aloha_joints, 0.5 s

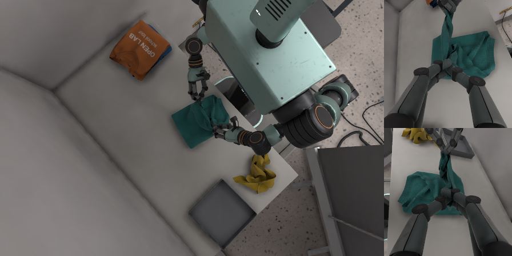R joints -54 -4 127 56 -62 -35, 206 -62 150, 34 74 -58, 89 -6 45, 0, tips 0 0 144, 12 -5 144, -12 6 148. L joints -54 -1 134 42 -63 -28, 215 85 153, 33 -60 -73, -89 6 -45, 0, tips 0 5 146, 12 -1 147, -12 -7 147. Torso joints 870. Base. Camera 377 129 1322, -6 -9 -99, -84 55 0
[-0.951, -0.025, 2.337, 0.740, -1.108, -0.489, 0.00, 0.000, 0.005, 0.146, 0.012, -0.001, 0.147, -0.012, -0.007, 0.147, -0.948, -0.061, 2.218, 0.983, -1.078, -0.619, 0.00, 0.000, 0.000, 0.144, 0.012, -0.005, 0.144, -0.012, 0.006, 0.148, 0.870, 0.000, 0.000, 0.000]

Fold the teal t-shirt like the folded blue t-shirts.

[-1.071, -0.053, 2.137, 0.871, -0.836, -0.809, 0.00, 0.000, -0.010, 0.138, 0.012, 0.010, 0.141, -0.012, 0.006, 0.141, -1.022, -0.085, 1.997, 1.147, -0.905, -0.986, 0.00, 0.000, 0.009, 0.139, 0.012, -0.009, 0.142, -0.012, -0.006, 0.142, 0.870, 0.000, 0.000, 0.000]
